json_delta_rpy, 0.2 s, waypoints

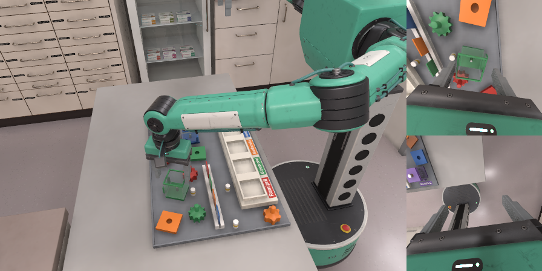R 415 -268 317, 0 0 -100, 0 -100 0, 110. L 705 321 82, -1 0 -100, 91 -41 -1, 74. Base. Camera 709 896 716, -12 -74 -66, -98 19 -3

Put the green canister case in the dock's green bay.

{"right": {"position": {"x": 0.5, "y": -0.2, "z": -0.3}, "rotation": {"roll": 0.1, "pitch": 0.0, "yaw": 0.0}}, "left": {"position": {"x": 0.5, "y": -0.7, "z": -18.1}, "rotation": {"roll": 0.0, "pitch": 0.1, "yaw": 0.0}}, "base": {"forward": 0.0, "left": -0.1, "turn_left": 0.0}}
